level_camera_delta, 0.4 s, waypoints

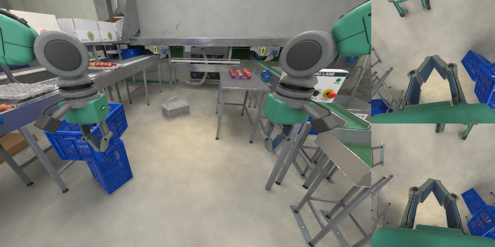R 221 245 292, 0 100 0, -100 0 1, 0. L -218 245 291, 0 100 0, -100 0 1, 0. Base. Head 0 31. Camera 1430, 0 52 86, 100 0 0

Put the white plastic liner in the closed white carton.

R500500500 L500500500 B608498510
